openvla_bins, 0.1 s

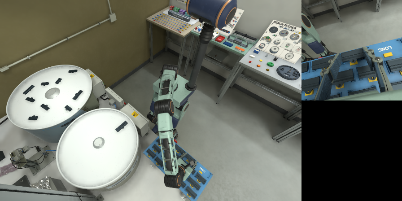R 251 379 951, 52 -2 86, 72 55 -42, 62. Base. Camera 1011, -3 -57 -82

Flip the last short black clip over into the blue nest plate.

128 128 128 128 128 128 143 128 128 128
